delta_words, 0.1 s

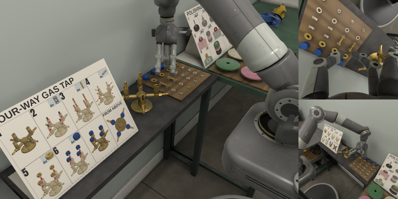R 79 604 1057, 4 99 -9, -13 -9 -99, 21, tips 0 -23 175, 30 120 161, 0 21 178, -30 124 158. Base. Camera 727, 0 61 79, 100 0 0

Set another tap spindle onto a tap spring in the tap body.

R right 7 down 10 away 8 tipnear 1 cw 8 tipright 1 open 1t500500500i500504496m500501500r500502499 B500500500
